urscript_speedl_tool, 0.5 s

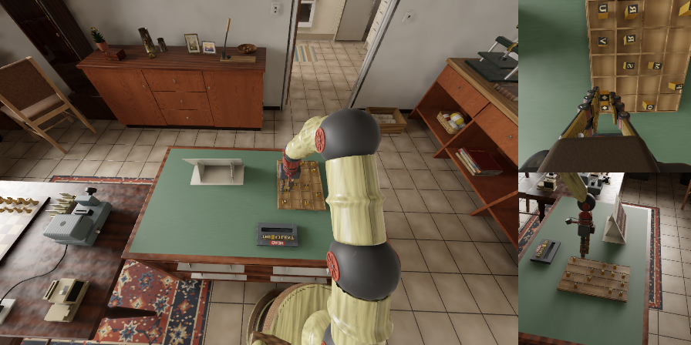R 138 860 529, 0 100 0, 100 0 -2, 19. Base. Camera 941, 0 81 59, 100 0 0

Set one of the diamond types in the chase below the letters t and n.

speedl(in_tool([-0.197, 0.022, -0.012, 0.11, 0.04, 1.56]), a=5)
rq_move(228)
set_base([0.000, 0.000, 0.000])
